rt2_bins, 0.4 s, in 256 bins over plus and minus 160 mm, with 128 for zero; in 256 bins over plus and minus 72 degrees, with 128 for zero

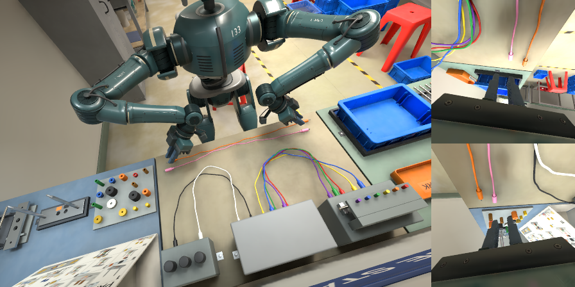R 349 -296 902, 19 -66 -73, 96 28 -1, 19. L 349 240 901, 18 67 -72, -97 25 -1, 19. Base. Camera 781 -130 1538, -57 3 -82, 25 96 -14

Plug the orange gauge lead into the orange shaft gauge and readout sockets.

0 97 122 102 128 127 109 211 97 168 101 127 128 148 211 128 128 128
